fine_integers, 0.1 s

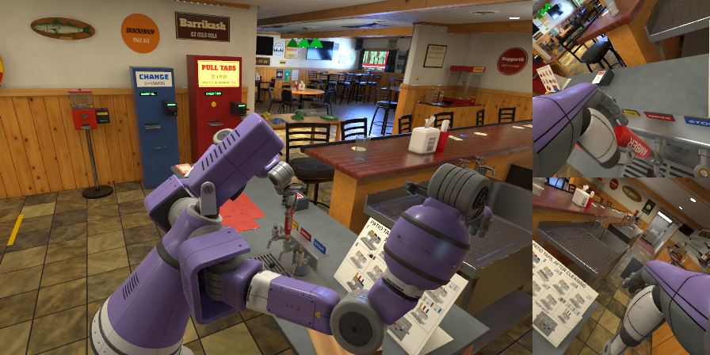R 498 -453 522, 21 7 -97, 97 12 22, 96, tips 15 -12 123, 21 106 124, 4 106 125, -12 107 122. L 468 128 307, 1 -2 -100, -74 -67 1, 33, tips 15 -22 124, 24 -70 125, 6 -70 125, -10 -41 66. Base. Camera -152 -737 881, 47 80 -38, 87 -49 4
49765,-45339,52162,19908,22608,2937,9600,1498,-1209,12305,2108,10569,12422,400,10636,12531,-1250,10674,12161,46812,12820,30668,28589,-12688,181,3310,1491,-2234,12389,2391,-7047,12500,628,-7041,12501,-979,-4053,6550,0,0,0

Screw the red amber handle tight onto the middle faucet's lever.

49771,-45308,52174,19904,22614,2951,9600,1498,-1209,12305,2108,10569,12422,400,10636,12531,-1250,10674,12161,46616,12940,30667,31019,-4598,115,3275,1519,-2215,12379,2388,-6980,12497,625,-7028,12497,-982,-4087,6528,0,-15,0
